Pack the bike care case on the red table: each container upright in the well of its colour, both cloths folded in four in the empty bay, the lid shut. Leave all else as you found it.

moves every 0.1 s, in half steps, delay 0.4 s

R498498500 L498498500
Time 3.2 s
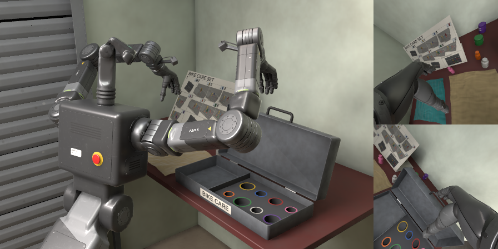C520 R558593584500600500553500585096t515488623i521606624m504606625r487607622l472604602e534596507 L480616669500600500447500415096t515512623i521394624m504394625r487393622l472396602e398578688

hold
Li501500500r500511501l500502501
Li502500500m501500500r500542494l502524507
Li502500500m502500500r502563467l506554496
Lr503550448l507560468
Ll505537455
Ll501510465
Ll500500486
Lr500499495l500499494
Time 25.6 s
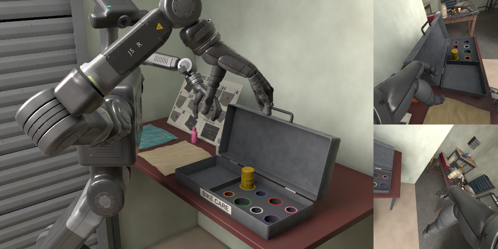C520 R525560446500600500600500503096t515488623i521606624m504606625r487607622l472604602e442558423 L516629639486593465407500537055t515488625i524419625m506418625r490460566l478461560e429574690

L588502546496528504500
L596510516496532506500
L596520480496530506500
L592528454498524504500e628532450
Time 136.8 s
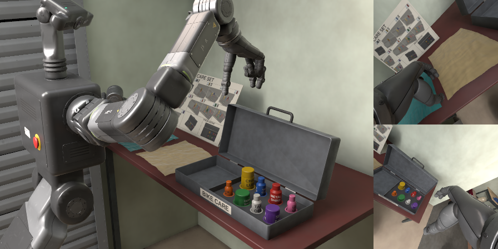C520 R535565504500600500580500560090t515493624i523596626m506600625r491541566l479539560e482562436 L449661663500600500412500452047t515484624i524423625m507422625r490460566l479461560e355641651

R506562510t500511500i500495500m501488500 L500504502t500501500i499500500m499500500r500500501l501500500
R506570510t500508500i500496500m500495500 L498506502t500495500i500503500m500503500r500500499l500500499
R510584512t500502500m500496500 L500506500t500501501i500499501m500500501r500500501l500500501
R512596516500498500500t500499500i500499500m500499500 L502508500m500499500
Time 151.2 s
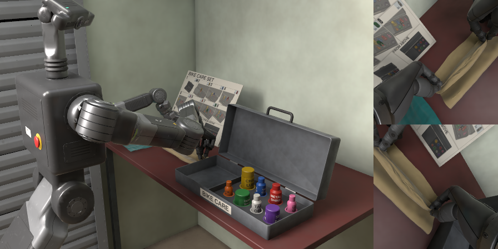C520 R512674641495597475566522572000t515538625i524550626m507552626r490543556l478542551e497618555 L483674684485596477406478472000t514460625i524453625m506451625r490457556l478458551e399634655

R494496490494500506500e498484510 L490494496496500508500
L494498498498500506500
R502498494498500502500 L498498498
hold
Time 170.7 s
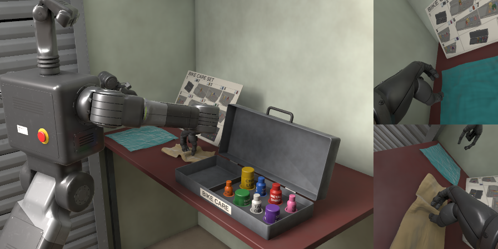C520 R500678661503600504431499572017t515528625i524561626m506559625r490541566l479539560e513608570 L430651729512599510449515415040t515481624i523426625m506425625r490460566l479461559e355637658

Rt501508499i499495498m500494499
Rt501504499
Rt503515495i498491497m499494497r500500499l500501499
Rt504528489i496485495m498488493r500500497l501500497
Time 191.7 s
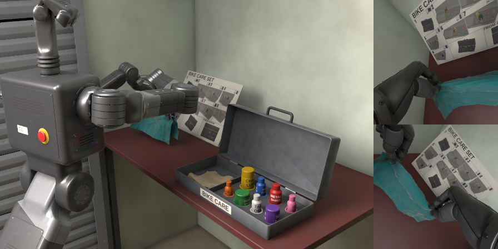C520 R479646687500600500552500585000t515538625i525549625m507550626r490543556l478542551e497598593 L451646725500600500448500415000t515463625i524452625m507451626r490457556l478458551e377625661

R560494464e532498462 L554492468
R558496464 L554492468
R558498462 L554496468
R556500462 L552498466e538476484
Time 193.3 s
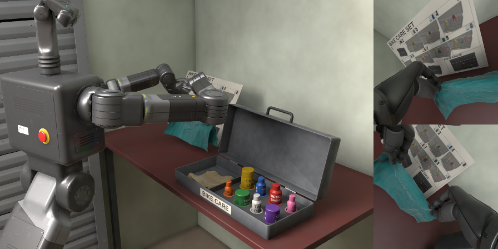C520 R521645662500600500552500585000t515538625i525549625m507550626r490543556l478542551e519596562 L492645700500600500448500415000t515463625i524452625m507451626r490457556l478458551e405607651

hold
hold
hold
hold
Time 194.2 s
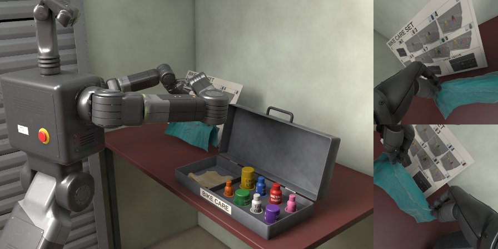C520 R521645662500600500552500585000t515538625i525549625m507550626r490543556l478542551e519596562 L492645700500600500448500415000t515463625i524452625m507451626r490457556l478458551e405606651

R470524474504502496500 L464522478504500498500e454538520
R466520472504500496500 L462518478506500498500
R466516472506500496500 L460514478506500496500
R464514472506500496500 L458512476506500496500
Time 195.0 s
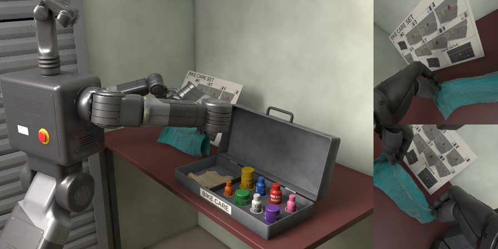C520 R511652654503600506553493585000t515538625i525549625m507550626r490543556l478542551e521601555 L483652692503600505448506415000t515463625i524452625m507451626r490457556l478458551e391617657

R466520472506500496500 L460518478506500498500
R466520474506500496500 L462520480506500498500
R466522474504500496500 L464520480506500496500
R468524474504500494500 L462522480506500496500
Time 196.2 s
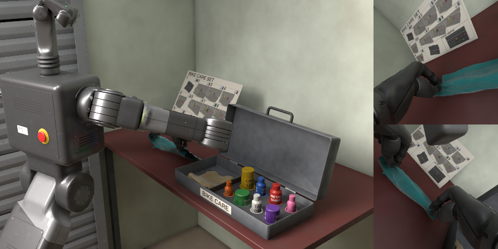C520 R492664640512597519551478583000t515538625i525549625m507550626r490543556l478542551e520612546 L463664678511597519449522417000t515463625i524452625m507451626r490457556l478458551e366635657

R484516486502500498500 L480512492
R488510490502498498500 L484508496
R492506494 L490502500502498500500
R496504494
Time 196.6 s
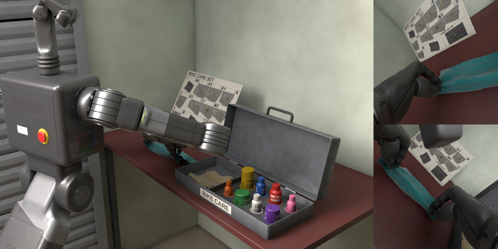C520 R485670635514596524551472582000t515538625i525549625m507550626r490543556l478542551e519617545 L456670673514596523450527418000t515463625i524452625m507451626r490457556l478458551e360640655

L496500502
hold
hold
hold
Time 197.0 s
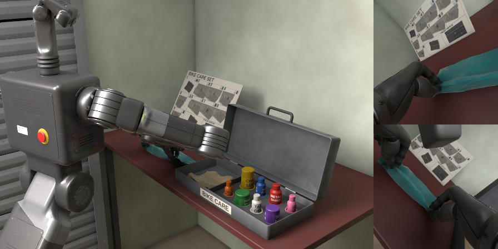C520 R483671634515596525550471582000t515538625i525549625m507550626r490543556l478542551e518619544 L454671672515596524450529418000t515463625i524452625m507451626r490457556l478458551e357641654

R504488502498498500500 L500488508500502502500
R510476506496494502500 L508474512498504504500
R520462512492492504500 L516458518494508504500
R528452516490490504500e518450500 L522450524492512506500
R530446520490488504500 L526446528492516506500
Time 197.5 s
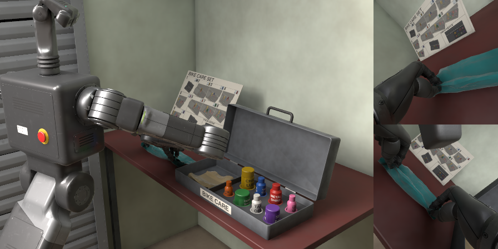C520 R483672633515596525550471582000t515538625i525549625m507550626r490543556l478542551e518619544 L454672672515596524450529418000t515463625i524452625m507451626r490457556l478458551e357641654

R530450522490488504500 L526448528494516506500
R534450522492490504500 L528448528494518504500
R536450522494492504500 L530448530494522504500
R536454524492494502500 L532452532496524506500
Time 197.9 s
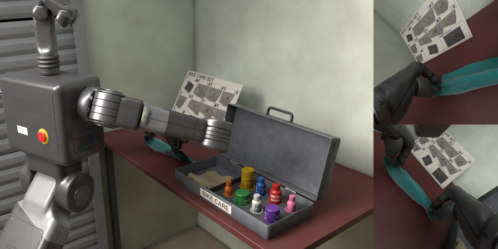C520 R487664636512597521546476585000t515538625i525549626m507550626r490543556l478542551e520613544 L458665674513597520445524420000t515463625i524452625m507451626r490457556l478458551e360637657

R538456528492498502500 L534454534496524506500
R540460528492498504500 L534458534494524506500
R542462528490498504500 L536460536494524508500
R546468532490500502500e500470522 L540466538496524508500
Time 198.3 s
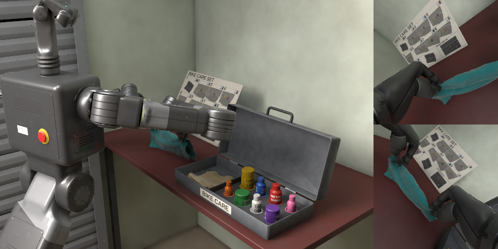C520 R494653642507599515540483590000t515538625i525550626m507550626r490543556l478542551e523604544 L466653680512599512431517429000t515463625i524452625m507451626r490457556l478458551e365629662

R548478532492502502500 L542474540496524506500
R550486534492502502500 L544482542498522506500
R552490534492504502500 L544488542498518506500
R554494536494506502500 L546490542498516506500
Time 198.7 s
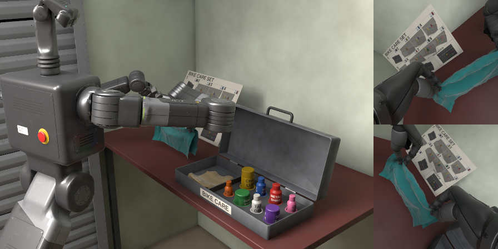C520 R503645648504600509539490591000t515538625i525550626m507550626r490543556l478542551e523598548 L474646686508600505419509442000t515462625i524452625m507451626r490457556l478458551e373620664

R552496534496510502500 L544492542500516504500
R546496528496510502500 L538494536500512504500
R538496524496508500500 L532496532500508504500e570440464
R530496518498506500500 L522496526500506502500e560444462
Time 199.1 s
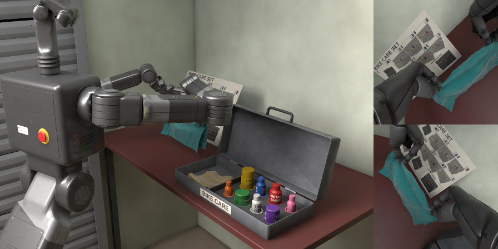C520 R512643655502600504541496591000t515539625i525550626m507550626r490543556l478542551e522595554 L483643693504600502412504453000t515462625i524452625m507451626r490457556l478458551e385612663

R522498512498506500500 L512494520502504500500e550454466
L502496512
hold
hold
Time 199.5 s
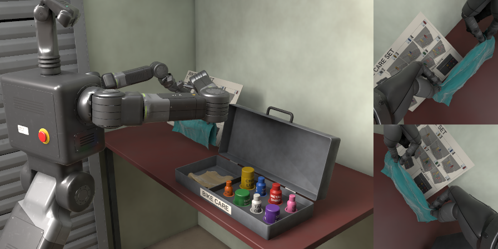C520 R522643662500600500547500588000t515539625i525550626m507550626r490543556l478542551e520594561 L494643700500600500408500462000t515462625i524452625m507451626r490457556l478458551e400601657

hold
hold
hold
hold
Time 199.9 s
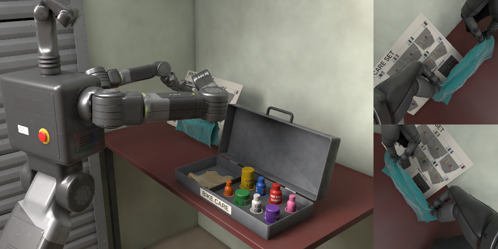C520 R523642664500600500549500587000t515539625i525550626m507550626r490543556l478542551e519594563 L496642702500600500407500463000t515462625i524452625m507451626r490457556l478458551e407595652

hold
hold
hold
hold
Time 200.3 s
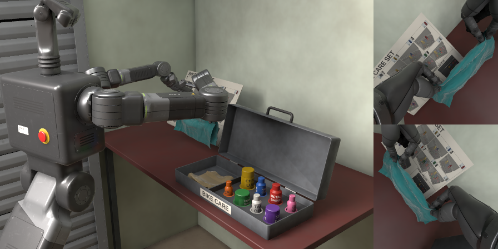C520 R523642664500600500549500587000t515539625i525550626m507550626r490543556l478542551e519594563 L496642702500600500407500463000t515462625i524452625m507451626r490457556l478458551e407595652

hold
hold
R504506494502500498500 L492504502502500498500
R504516490504500496500 L490512498504500496500
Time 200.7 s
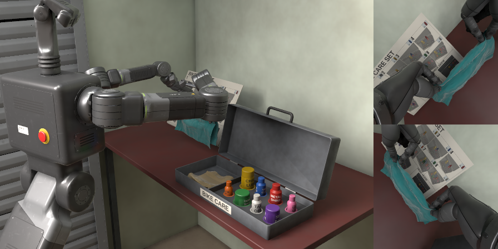C520 R523642664500600500549500587000t515539625i525550626m507550626r490543556l478542551e519594563 L496642702500600500407500463000t515462625i524452625m507451626r490457556l478458551e407595652

R500526486506498494500 L486524494504500492500
R498530482508496492500e508514474 L484530492506500490500
R496532478510496492500e510516468 L480532488506500488500e446546528
R494532476512496492500e508520464 L478528486506500488500e446542526
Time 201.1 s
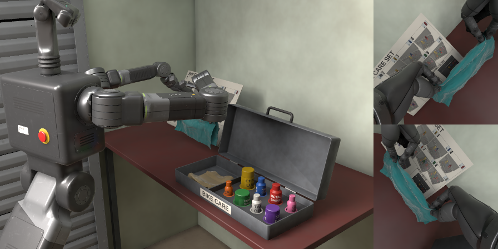C520 R524643663500600501549499587000t515539625i525550626m507550626r490543556l478542551e519594563 L496643702501600501407502463000t515462625i524452625m507451626r490457556l478458551e406596653

R490532474512496492500 L474528484506498488500e444542522
R484530472512496492500 L472526484506498488500
R480522472512496494500 L468520484504498488500
R476516470510496496500 L466516482504498490500
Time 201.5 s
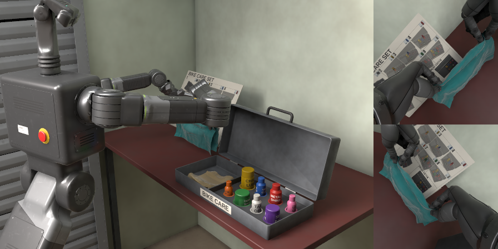C520 R523649661504600507547492588000t515539625i525550626m507550626r490543556l478542551e521597557 L495649699508600504407509463000t515462625i524452625m507451626r490457556l478458551e396606658

R474510472506496496500 L464510482504496494500
R472506472 L462504482502496496500
R472504474502500498500 L460502484502494496500
R472504472 L460502484502494498500
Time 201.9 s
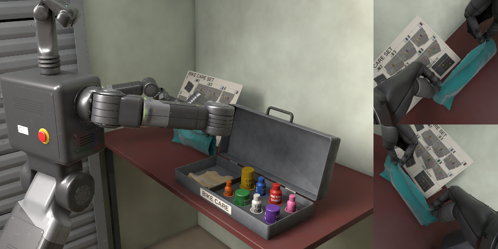C520 R520654657509598517544481588000t515538625i525550626m507550626r490543556l478542551e522602550 L491654695517598507409518463000t515462625i524452625m507451625r490457556l478458551e385614662

R472504472502500498500 L462500484502494498500
R472502474 L462500484502494500500
R470502474e502500488 L462500482500494500500
R470502474e502498490 L462500484500492500500
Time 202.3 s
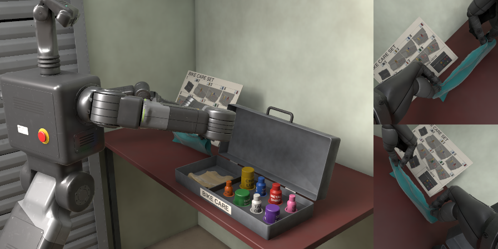C520 R513656651510597521542477588000t515538625i525550626m507550626r490543556l478542551e523604545 L484656689521597510411523460000t515462625i524452625m507451625r490457556l478458551e375620664

R472504474 L462502484502490500500
R472506474 L462506482502490500500
R472510474 L464508484500490500500
R472514474 L466512486500488502500
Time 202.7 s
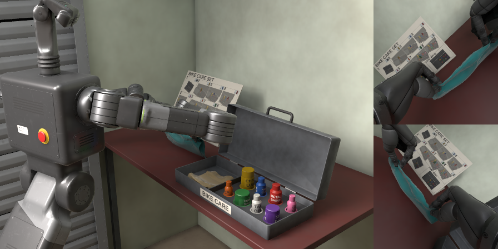C520 R506657646511597522542476588000t515539625i525550626m507550626r490543556l478542551e523606542 L477656684522597511413524457000t515462625i524452625m507451625r490457556l478458551e368624664

R474518476 L468516486502488502500
R476520478 L468518486502488500500
R476522478500500498500 L468518486500488500500e478514494
R476522478 L468518486500488502500
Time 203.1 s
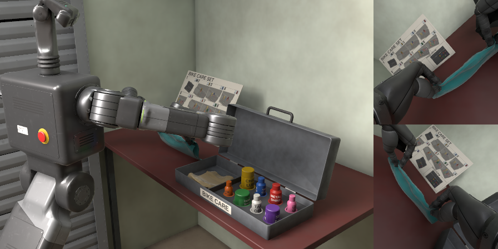C520 R500658642510597522542476588000t515538625i525550626m507550626r490543556l478542551e523607540 L471658679521597512417525451000t515462625i524452625m507451625r490457556l478458551e362627663

R474524478 L468522488502488502500
R476524478 L470522488502488500500
R476526478 L470524488500490500500
R478526480e496510498 L472522488500490502500
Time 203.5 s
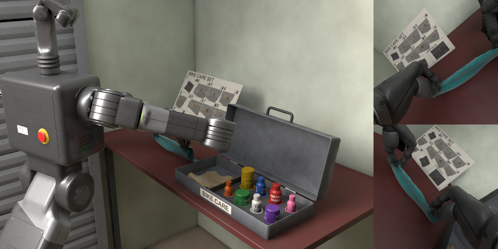C520 R495662638511597522542475587000t515539625i525550626m507550626r490543556l478542551e522610539 L466662675520597514421525444000t515462625i524452625m507451625r490457556l478458551e358631661

R480522482 L474520490502490502500
R484518484 L478518492502492500500
R488516486 L482512496
R492512490 L486508498502496502500
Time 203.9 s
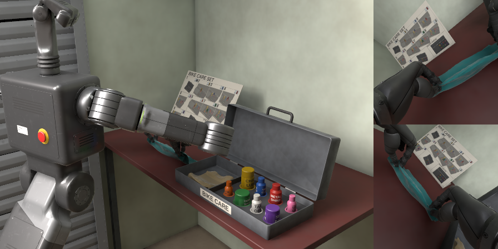C520 R490667634511597522542475587000t515539625i525550626m507550626r490543556l478542551e521614538 L461667672519597515425524439000t515462625i524452625m507451625r490457556l478458551e354635659

R496506494 L490504502
hold
hold
R492500490 L488498502
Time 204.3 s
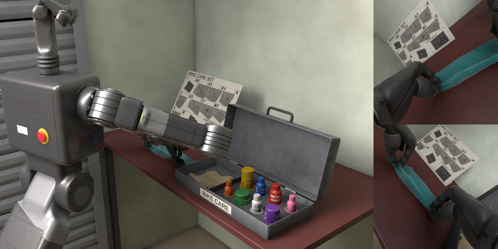C520 R486671631511597522542475587000t515538625i525550626m507550626r490543556l478542551e520616538 L457671669518597516428524435000t515462625i524452625m507451625r490457556l478458551e352638656

R486498486 L482496496
R486498486 L480496496
R488498488 L482496498
R490500490 L486496500
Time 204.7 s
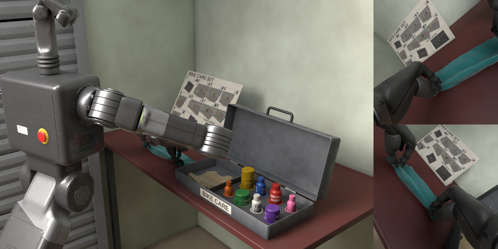C520 R486671631511597522542475587000t515539625i525550626m507550626r490543556l478542551e520616538 L457671669518597517428524435000t515462625i524452625m507451625r490457556l478458551e352639656

R494500492 L490496502
hold
hold
hold
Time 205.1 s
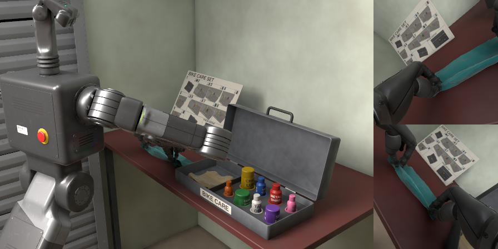C520 R483671629511597522542475587000t515538625i525550626m507550626r490543556l478542551e520617538 L454671667518597517428524435000t515462625i524452625m507451625r490457556l478459551e350639656

R500502494t504533483i494484492m498486491r500500501 L494498504t504467484i495514493m498513491r500500501l500500501
R498502494t502514493i499501499m499500496r500499502l501499503 Lt501485493i500498500m499499497r500501504l501502502
R496500494t501491499i499515500m500516499r500498505l501497505 L492498502t500508499i500482501m500482500r500502508l501502505
R494500494t500482500i500519500m500521500r500498508l500498504 L490498502t499517500i501478500m500480500r500501505l501502507
R492500494t500477501i499520499m500520501 L490496498t499522501i499479499m500479501
R492500494t499488501i499510500m500509501r500499505l500500502 L492496494t499513500i499490499m500490500r500500502l500500503
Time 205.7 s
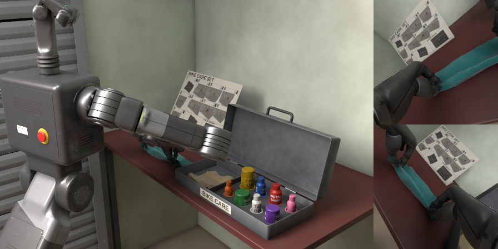C520 R482671628511597522542475587000t515539625i525550626m507550626r490543556l478542551e519618537 L453671666518597517428524435000t515462625i524452625m506451625r490457556l478458551e349639656

R492498494r500500502 L492498494t500504500i499497500l500500502
R492498496i500499500r500500501 L492500496r500500502
R492498498t500501500l500500502 Li500501500m500501500r500500502
R494498498 L496498498
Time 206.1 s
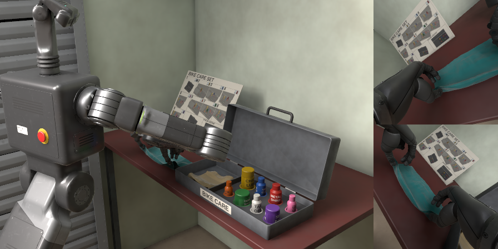C520 R482671627511597522542475587030t515525624i525570626m506570625r490541564l478539556e519618537 L452671667517597517428524435030t515475624i525430625m506431625r490459562l479461558e348639655

Lr500501501
Rl501500501
hold
hold
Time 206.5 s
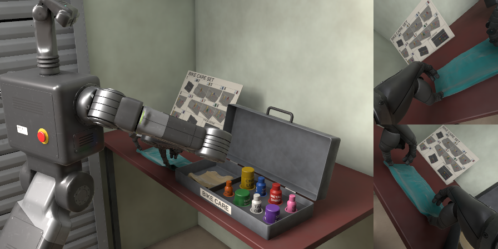C520 R480671626511597522542475588037t515521625i524572626m506573625r490540566l478539558e519618537 L451671666517597517428524435037t515479624i524427625m506427625r490459565l479461560e347640655

hold
hold
R498500502 L498498500
hold
R496498500
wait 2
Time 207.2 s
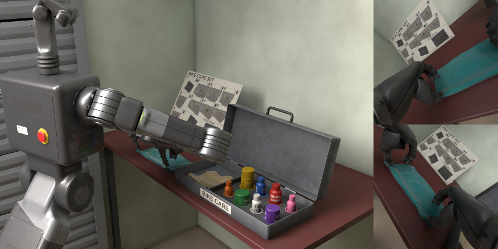C520 R480671626511597522542475588036t515521625i524572625m506573625r490540566l479539560e519618537 L450671666517597517428524435037t515479624i524428625m506428625r490460566l479461560e347640655

R500488502496494502500t500498500i500502500m500502500 L500486504498498500500t500503500i500496500m500496500
R502478506494486504500t500495500i500505500m500505500 L502472510496494500500t500505500i500495500m500495500e512486514
R502470512492478504500m500504500 L506460520496490502500t500504500
R500470516490470504500e516452502 L508454528494488504500
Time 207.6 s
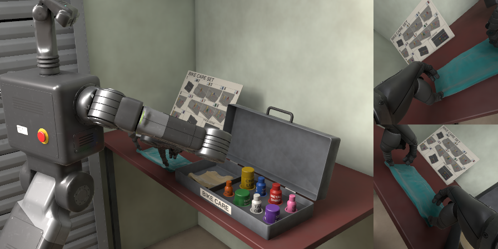C520 R480671626511597522542475588036t515521625i524572625m506573625r490540566l479539560e519619537 L450671666517597517428524435037t515479624i524428625m506428625r490460566l479461560e346639655

R500478522488468504500 L510452536494488504500
R496488526488466504500 L508456542496490504500
R492494532490466502500 L508460546496490504500
R490494536492466500500 L508460552496490504500
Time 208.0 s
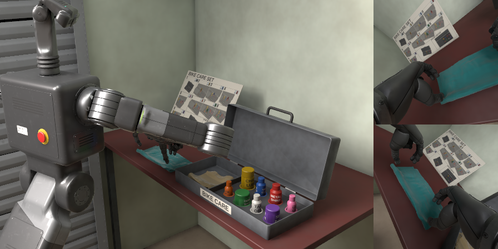C520 R480668628507598519534480592044t515517625i524576626m506577626r490540566l479539560e521614537 L451666668516597516431522431045t515483624i524423625m506423625r490460566l479461560e349637657

R488496540492466500500 L506464554496490504500
R488496540492466500500 L506466554496490502500
R488496538494466500500 L506470552498492502500
R488496536494466500500 L504472550500492500500
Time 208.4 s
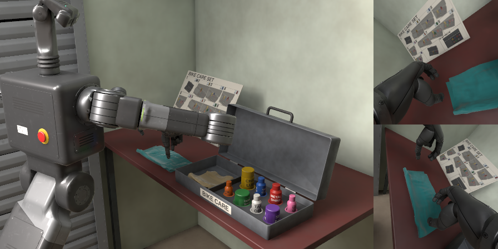C520 R479665634501599511507489599046t515516625i524577625m506577626r490540566l479539560e523606540 L453656678511599513437517424046t515483624i524423625m506423625r490460566l479461560e354632661

R490504532494466498500e492474548 L502476546500490500500
R490510530496466498500 L502478544500490500500
R490518530496464498500 L504480544500492500500e514478508
R488524528496466498500 L504484540500492500500e512480508
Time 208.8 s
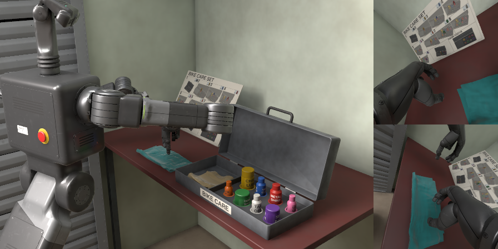C520 R477665641499600506485494599046t515516625i524577625m506577626r490540566l479539560e522601549 L455650688508599511441514420046t515483624i524423625m506423625r490460566l479461560e359627664

R490526524498470500500 L502486536502492500500
R490524520500474500500 L500490528502494500500
R494516514500480498500 L500490522502494498500
R494512508500484498500 L500494514
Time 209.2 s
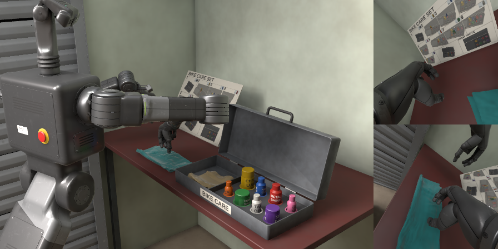C520 R475667648499600502460498592046t515516625i524577625m506577626r490540566l479539560e520597559 L456646698507599511447513417046t515483624i524423625m506423625r490460566l479461560e362623665

R496506504 L500496506500498500500
hold
L498498498
hold
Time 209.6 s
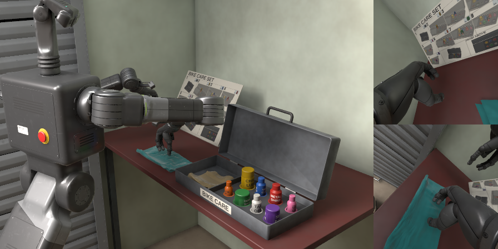C520 R474673653500600500444500583046t515516625i524577625m506577626r490540566l479539560e517601566 L456644705507599512451514414046t515483624i524423625m506423625r490460566l479461560e364621666

R498498498
hold
R500506498
R500518498
R500522498
R500518498
